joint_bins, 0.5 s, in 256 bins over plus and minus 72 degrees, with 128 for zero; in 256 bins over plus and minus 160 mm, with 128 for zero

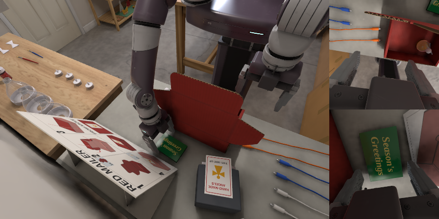R joints -6 66 21 61 28 32 -104, 542 -80 34, 2 26 -97, 100 -8 0, 91. L joints -7 17 19 115 0 28 7, 388 149 236, 0 0 -100, 0 -100 0, 94. Torso joints 850. Base. Camera 759 118 615, -47 -37 -80, -52 85 -8

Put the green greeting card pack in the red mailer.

128 132 127 124 129 128 128 164 128 128 128 128 128 128 128 255 128 128 128 128
